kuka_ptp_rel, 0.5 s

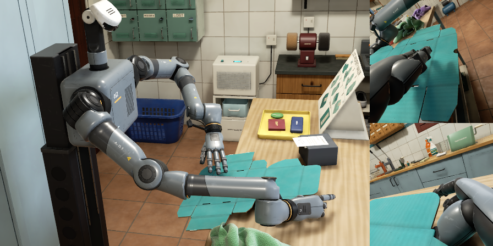R joints 48 24 -12 45 96 -43 -8, 785 -152 866, 12 87 -48, 98 -5 17, 71, tips 17 -13 122, 29 105 124, 6 44 75, -13 40 67. L joints 32 74 -59 134 72 -32 -8, 416 72 830, 0 -20 -98, -34 92 -19, 28, tips 58 -103 74, 33 -142 97, 6 -153 102, -22 -144 97. Torso joints 613. Base. Camera 748 -1454 1688, -24 89 -39, 97 24 -5

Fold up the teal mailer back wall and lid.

R: PTP_REL {A1 0.03, A2 -0.02, A3 0.02, A4 -0.09, A5 0.03, A6 -0.02, A7 -0.07}
R: GRIP(70.7)
L: PTP_REL {A1 -4.86, A2 -8.64, A3 2.41, A4 -3.21, A5 -24.70, A6 -3.28, A7 18.92}
L: GRIP(27.4)
L: SET_ring({ring_x 0.0, ring_y -1.4, ring_z -1.4})
